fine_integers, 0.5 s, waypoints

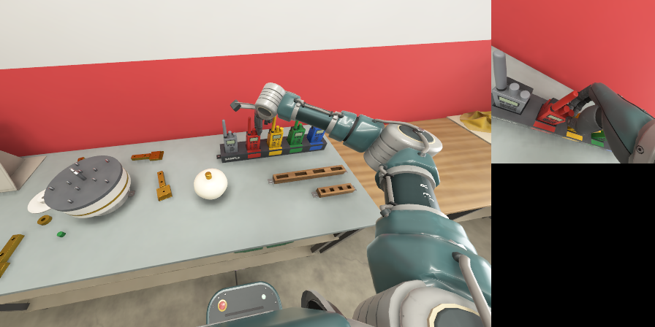R 654 -156 939, 1 0 -100, 99 -16 1, 6, tips 15 36 124, 24 59 126, 7 54 125, -10 43 56, -22 42 51. Base. Head -9 50. Camera 129 -16 1377, 63 -10 -77, -16 -99 0
65356,-15576,93933,23831,20369,88,564,1479,3577,12424,2352,5853,12572,653,5429,12496,-1002,4258,5577,-2170,4175,5109,0,0,0,-1606,8741

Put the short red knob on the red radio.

65353,-15566,93773,23852,20376,64,816,1532,3486,12419,2328,6036,12567,673,5605,12483,-1021,4284,5542,-2124,4147,5138,3,14,1,-1600,8742
